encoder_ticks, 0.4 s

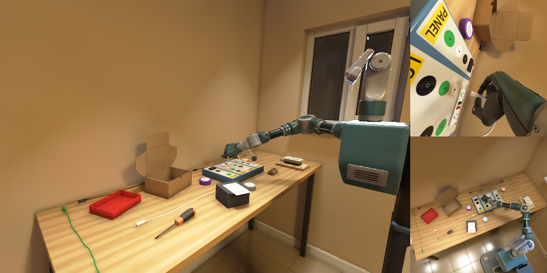R joints 94 32 -112 83 32 -33 14, 750 -95 111, 69 -38 -62, 48 88 -1, 1, tips 18 35 106, 18 58 107, 6 45 62, -10 43 56, -22 42 51. Torso joints 672. Base. Camera -18 919 453, 68 -71 -16, -72 -69 2
3123,2414,773,2993,2415,1674,2205,1,18,35,106,18,58,107,6,45,62,-10,43,56,-22,42,51,672,0,0,2048

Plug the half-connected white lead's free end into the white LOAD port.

3097,2412,783,2983,2379,1676,2219,0,19,42,103,20,52,104,7,45,62,-11,44,55,-22,42,51,672,0,0,2048
